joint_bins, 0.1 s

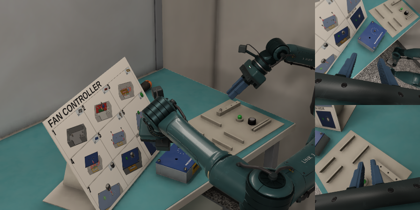R joints 17 58 -17 128 -120 66 14, 459 -224 940, 58 40 -71, 52 -85 -6, 16. L joints 100 75 -91 103 -58 69 -47, 463 276 1048, 20 -60 -77, -95 -32 0, 50. Torso joints 374. Base. Camera -11 1272 1783, 39 -78 -49, -90 -44 -2

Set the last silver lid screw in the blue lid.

127 125 124 124 122 126 126 37 128 128 128 128 128 128 128 117 128 128 128 128
